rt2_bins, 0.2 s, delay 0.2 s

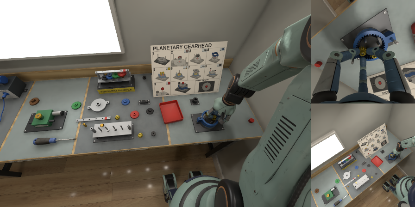R 328 -138 75, 2 0 -100, 87 48 2, 20, tips 0 -18 146, 16 9 146, -16 9 146. Base. Head -6 58. Camera 42 203 700, 53 -5 -85, -10 -99 0

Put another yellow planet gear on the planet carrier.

0 152 143 142 118 105 133 219 128 128 128 128 128 128 128 128 128 128 128 128 128 128
